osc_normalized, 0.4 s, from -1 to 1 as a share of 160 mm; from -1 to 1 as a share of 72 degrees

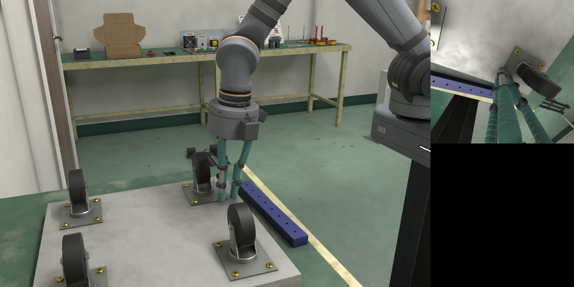R 532 -36 826, 9 -3 -100, 94 -32 9, 19. Base. Camera 754 651 1215, -26 -90 -36, -96 29 -2

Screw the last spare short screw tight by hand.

[0.005, -0.028, -0.001, 0.003, -0.003, 0.349, 0.99, 0.000, 0.000, 0.000]
